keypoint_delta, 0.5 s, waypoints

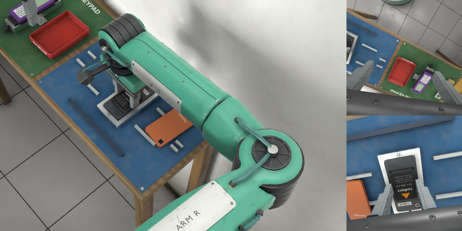R -56 884 552, 0 100 0, -69 0 72, 42. L -288 686 627, 0 100 0, -88 0 48, 110. Camera 919, 5 87 49, 100 -6 0

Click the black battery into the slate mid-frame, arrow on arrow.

R499505499497499504504499496 L500500500
